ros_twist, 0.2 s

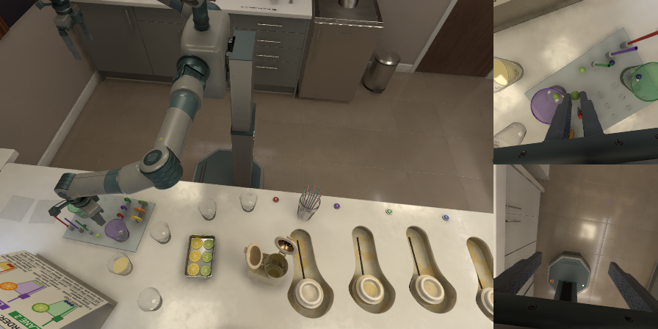R 621 1 396, 0 0 -100, 0 -100 0, 128. L 387 714 126, 3 5 -100, 86 -51 0, 17. Base. Camera -222 1100 1202, 4 -55 -83, -100 -9 1

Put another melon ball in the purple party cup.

right_twist: {linear: {x: 0.000, y: 0.000, z: 0.000}, angular: {x: 0.00, y: 0.00, z: 0.00}}
right_gripper: {position: 0.128}
left_twist: {linear: {x: -0.152, y: 0.045, z: 0.003}, angular: {x: -0.10, y: 0.10, z: -0.01}}
left_gripper: {position: 0.015}
cmd_vel: {linear: {x: 0.000, y: 0.000}, angular: {z: 0.00}}
